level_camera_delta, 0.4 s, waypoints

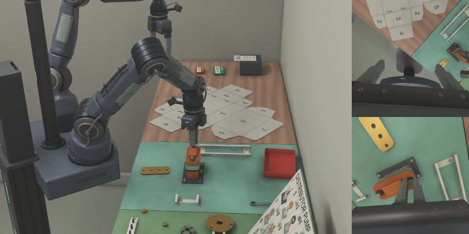R 37 942 1675, 0 100 0, 42 0 91, 11. L -79 679 1950, 0 100 0, 49 0 -87, 110. Base. Camera 1911, -1 45 89, 100 3 0

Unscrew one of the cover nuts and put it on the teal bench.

R499497501500394500489 L500500500500500500500 B500500500
